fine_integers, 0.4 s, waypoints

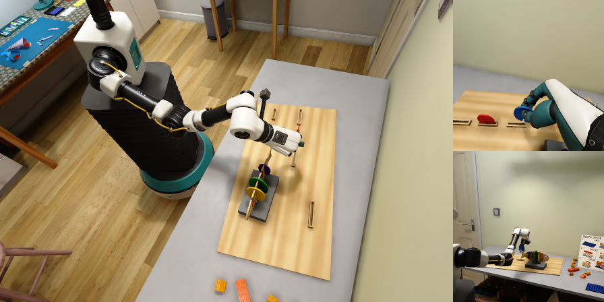R 738 -397 175, 28 42 -86, 89 -46 6, 0, tips 15 37 124, 23 50 125, 8 51 125, -10 41 57, -22 41 52. Base. Camera 642 -863 864, -15 52 -84, 99 7 -14
73814,-39666,17452,-24076,-14957,-7033,0,1480,3700,12381,2333,5020,12521,788,5138,12457,-969,4112,5674,-2153,4116,5156,0,0,0

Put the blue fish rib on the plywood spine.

71371,-41838,21472,-26587,-11411,-7785,0,1680,5543,11692,2099,4146,12143,587,4275,11983,-1061,4357,5534,-2141,4184,5088,-1,0,0
